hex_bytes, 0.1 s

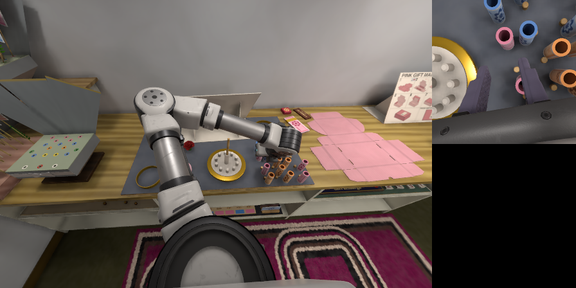R 209 493 383, 3 88 48, 100 0 -8, 36. Base. Head -3 48. Camera 614, 0 74 67, 100 0 0

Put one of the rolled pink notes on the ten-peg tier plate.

79E84480882C7FD7AFAC2800800800800800
